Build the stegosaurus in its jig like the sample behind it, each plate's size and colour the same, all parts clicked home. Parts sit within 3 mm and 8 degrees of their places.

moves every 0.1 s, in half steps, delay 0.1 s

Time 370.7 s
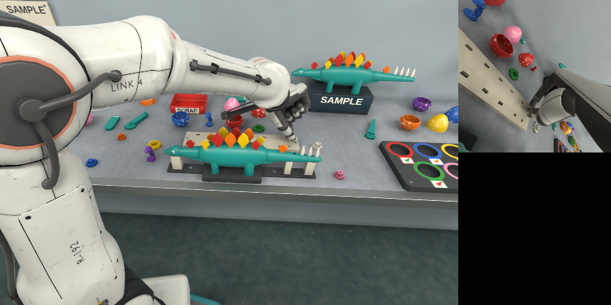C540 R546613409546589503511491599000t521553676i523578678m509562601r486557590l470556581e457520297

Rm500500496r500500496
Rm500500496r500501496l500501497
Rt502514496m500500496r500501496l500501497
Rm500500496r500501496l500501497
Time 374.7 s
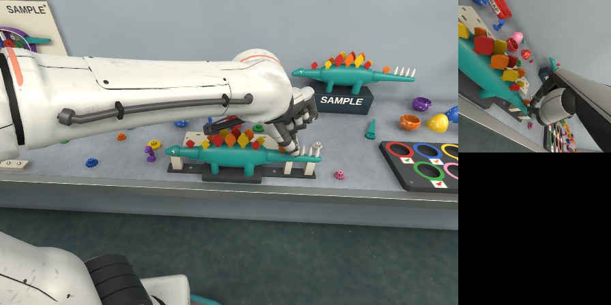C540 R539599374547588503511491599000t521553676i523578678m510563589r486560580l469559572e432524274

R500510500
R500514500t503515495i502488496m500501500r500501499
R499516498
hold
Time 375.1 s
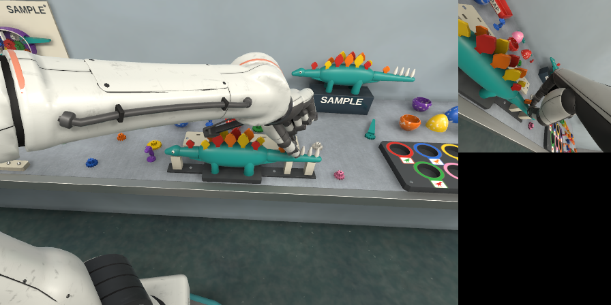C540 R539599374547588503511491599000t520554676i523578678m510564589r486561579l469559572e432524274

R500514500
hold
hold
R500506500
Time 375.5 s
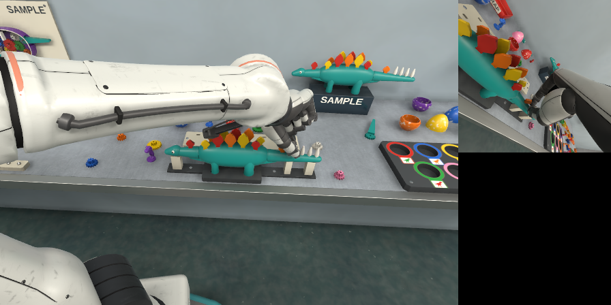C540 R539599374547588503511491599000t520554676i523579678m510564589r486561579l469559572e432524274

R500500500
R500500503
R501500504t503510497i502490497
Rt501504499i501497499
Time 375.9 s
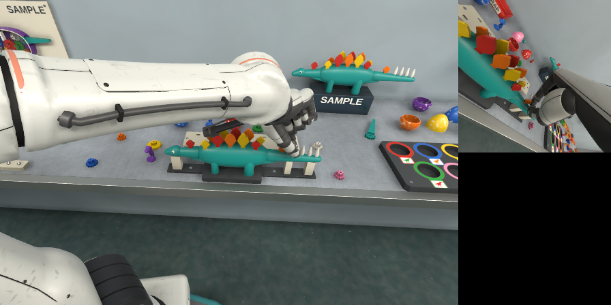C540 R539599374547588503511491599000t521554676i523578678m510564589r486561579l469559572e432524274

Rt499500500i500501500
Rt499499500i499502500
Rt500499500i499502500
Rt500498500i499503500
Rt500497500i499504500
Rt500497499
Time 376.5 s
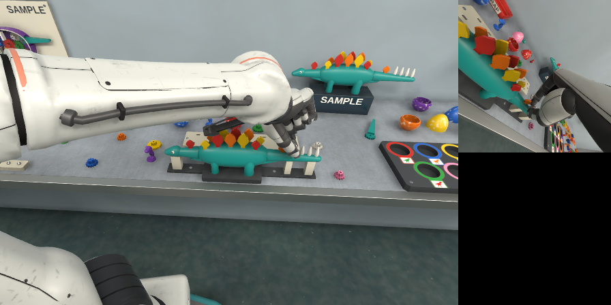C540 R539599375547588503511491599001t520551676i523581678m510564589r486561579l469559572e432524274

Ri500502500
Rt501499500i500502500m500497505r500498506l501498505
Rt501499501m500499505r500498505l500498505
Rm499499510r500497509l501497508
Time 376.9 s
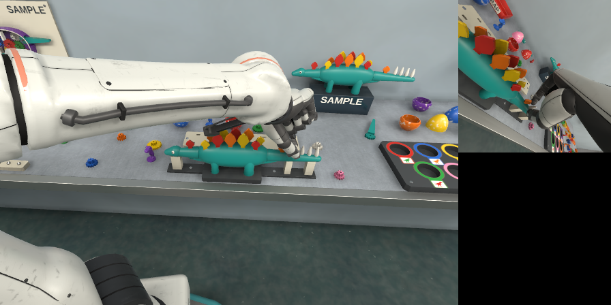C540 R539599375547588503511491599004t521548676i522585678m510562592r486559583l469558575e432524274

Rm499500507r500500505
R500498500m500500504r500500505l500500504
R500496500m500500503r500500503l501500503
R500490500m500500503r500500503
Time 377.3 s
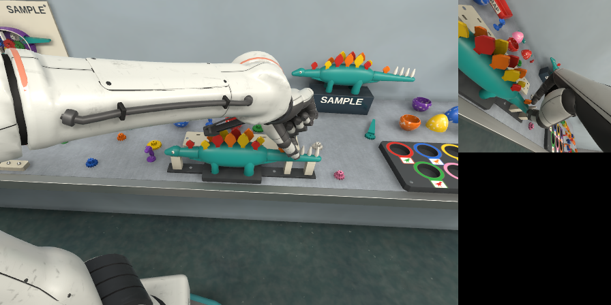C540 R539599375547588503511491599005t521547677i522585678m509562599r486558590l469556582e432524274

R500484500m500500503r500499502l501500502
R499466498m500500503r500499502
R497446500m500500503l500500501
R491426502500492503500
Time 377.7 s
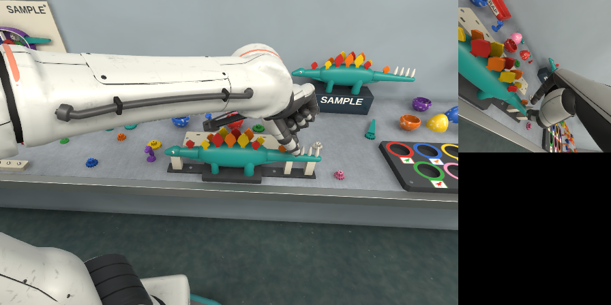C540 R539593374547588503511491599005t521547677i522585678m509562604r486557593l470556584e431524273

R482422506499480506500t500497500i499503500
R470434511499466508500t500493500i499507500
R461454515499456511500i499506500
R456466519498450514500
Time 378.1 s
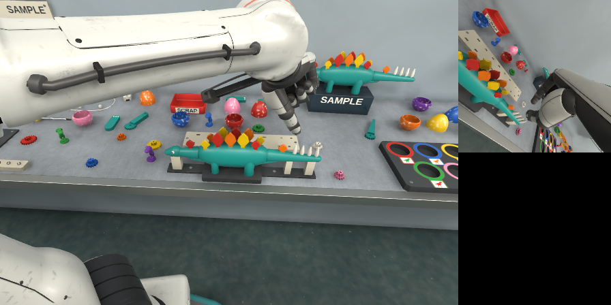C540 R534578376542590511493492599012t521543677i522590678m509562605r486557593l470555584e431524275

R458468521498450514500
R465474517497460512500
R476482511497472510500
R487490505498484507500
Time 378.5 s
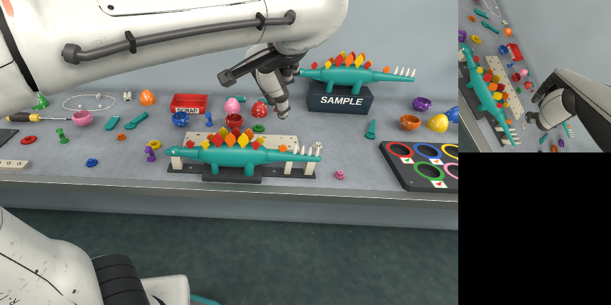C540 R525572381530593521463491592015t521541677i522591678m509562605r486557593l470555584e438522281

hold
R498502501500498503500
hold
R500500500
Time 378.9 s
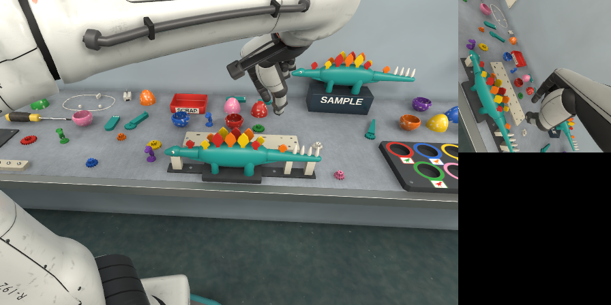C540 R524571381527594522458491590015t521541677i522591678m509562605r486557593l470555584e439521282

hold
hold
hold
hold
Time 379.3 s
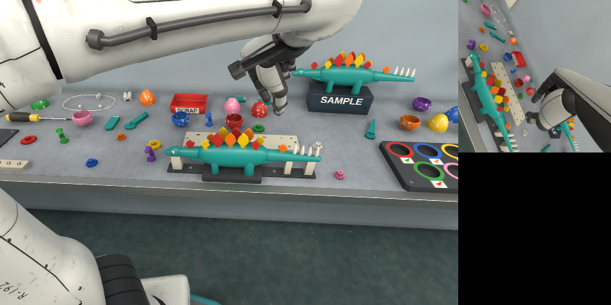C540 R524571381527594522458491590015t521541677i522591678m509562605r486557593l470555584e439521282

hold
hold
hold
hold
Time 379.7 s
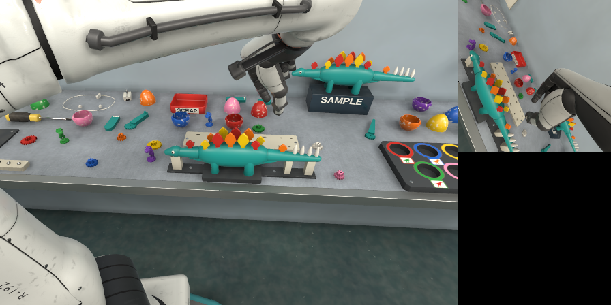C540 R524571381527594522458491590015t521541677i522591678m509562605r486557593l470555584e439521282

done
